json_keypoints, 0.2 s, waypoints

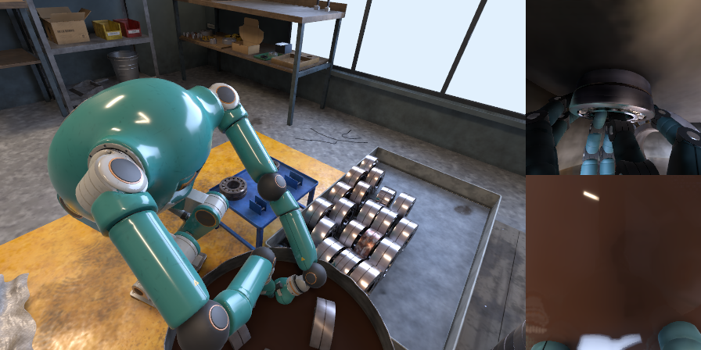R 442 -82 225, 0 1 -100, -100 -4 0, 4, tips 0 -11 146, 12 10 147, -12 10 147. L 438 -85 212, -65 -27 -71, 40 -92 -2, 91, tips 0 53 145, 12 -56 147, -12 -54 147. Base. Camera 575 -547 1114, -24 76 -60, 94 34 5
{"right": {"points": [442.5, -83.8, 345.2, 454.2, -81.6, 225.2, 430.7, -82.5, 225.2], "thumb": [0.0, -10.8, 145.5], "index": [11.5, 9.8, 146.7], "middle": [-11.5, 9.9, 147.1]}, "left": {"points": [516.0, -52.3, 296.6, 460.1, -136.3, 210.9, 415.3, -34.3, 212.7], "thumb": [0.0, 53.4, 145.3], "index": [11.5, -56.1, 147.0], "middle": [-11.5, -54.1, 147.3]}, "base": [0.0, 0.0, 0.000]}

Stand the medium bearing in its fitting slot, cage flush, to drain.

{"right": {"points": [439.8, -85.6, 336.7, 460.7, -95.4, 216.8, 420.0, -74.9, 216.7], "thumb": [0.0, -22.1, 149.1], "index": [11.5, 15.8, 148.4], "middle": [-11.5, 27.2, 151.1]}, "left": {"points": [518.1, -51.1, 301.4, 460.5, -128.9, 215.6, 420.8, -41.1, 216.7], "thumb": [0.0, 4.8, 133.8], "index": [11.5, -13.2, 141.1], "middle": [-11.5, -13.2, 141.3]}, "base": [-0.6, 0.3, 0.000]}
